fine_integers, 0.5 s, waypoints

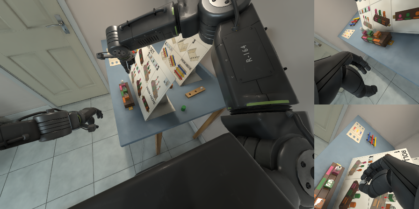R 600 -63 199, -2 -1 -100, 96 -27 -1, 8, tips 13 29 104, 19 48 103, 5 50 105, -9 35 47, -18 35 43. L 423 142 99, 0 0 -100, -94 33 0, 36, tips 13 -15 104, 20 -63 105, 6 -63 105, -8 -34 55, -18 -32 50. Base. Camera 121 -27 540, 53 -22 -82, -38 -92 0
60045,-6339,19891,-24990,-18991,306,783,1330,2868,10361,1929,4794,10334,525,5028,10496,-869,3549,4723,-1811,3476,4323,42307,14198,9874,-18116,25656,3,3581,1256,-1504,10430,2003,-6346,10533,569,-6344,10529,-830,-3386,5530,-1794,-3249,4977,0,0,0

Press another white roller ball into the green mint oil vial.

61025,-1078,10984,-24991,-19078,123,0,1130,4268,9861,1889,4389,10204,451,3985,9955,-869,3649,4723,-1811,3476,4223,42306,14236,9865,-18117,25663,-3,3563,1271,-1461,10426,1999,-6350,10531,572,-6347,10530,-833,-3401,5535,-1735,-3226,4954,0,0,0
